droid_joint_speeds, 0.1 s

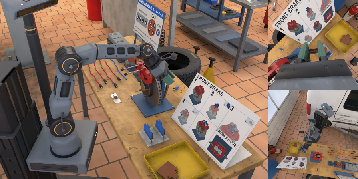R joints -27 8 93 -31 46 -132, 560 177 336, 67 -7 -74, -11 -99 0, 25. Torso joints 404. Base. Camera 477 -884 1034, -7 81 -58, 100 8 -1

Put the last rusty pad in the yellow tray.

[0.37, 0.19, 0.18, -0.03, -0.16, 0.28, 1.00, 0.000, 0.000, 0.000, 0.00]
